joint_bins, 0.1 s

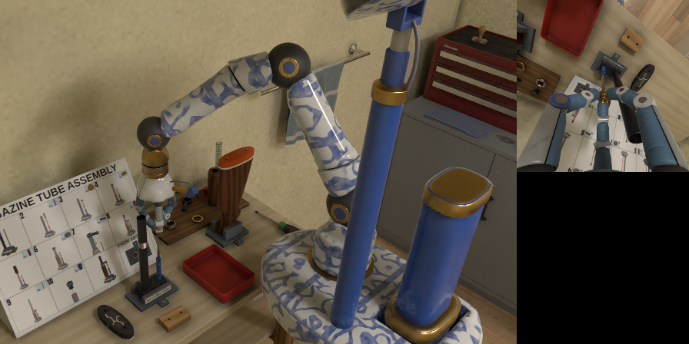R joints -8 29 39 104 -22 55 -34, 416 276 217, 0 0 -100, 0 100 0, 13, tips 0 -14 146, 14 7 146, -12 7 146. Torso joints 568. Base. Camera -488 926 1095, 56 -62 -54, -71 -70 7

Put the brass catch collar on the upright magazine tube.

132 129 129 132 130 120 126 1 128 128 128 128 128 128 128 128 128 128 128 128 128
